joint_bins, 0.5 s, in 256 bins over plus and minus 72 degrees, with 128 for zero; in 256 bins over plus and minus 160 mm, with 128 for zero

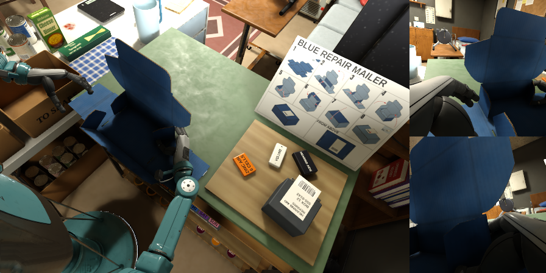R joints 19 24 -26 77 120 -31 -42, 521 -96 17, 12 89 -44, 93 6 37, 45, tips 24 19 124, 21 81 126, 4 78 125. L joints -1 50 -10 126 65 -44 42, 406 176 108, -2 -75 -66, -100 3 0, 88, tips 15 5 124, 21 -98 126, 4 -98 125. Torso joints 334. Base. Camera 244 -395 720, 45 23 -86, 59 -80 9

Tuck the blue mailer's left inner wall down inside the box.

128 128 128 127 128 128 127 133 128 128 128 128 128 128 128 128 128 77 116 145 126 163 169 83 223 128 127 128 128 129 128 128 129 128 129 128 128 128
